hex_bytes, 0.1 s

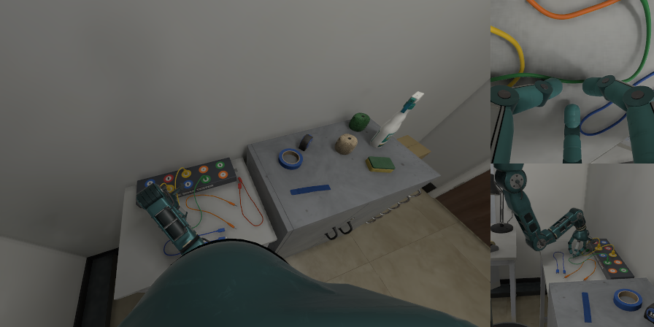R -285 712 249, 12 97 -21, 49 -24 -84, 26, tips 0 -21 152, 19 11 152, -19 11 153. Base. Camera 735, 0 79 61, 100 0 0

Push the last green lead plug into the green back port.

7ED84D80D7F97EC836D25800800800800800800800800800800800800
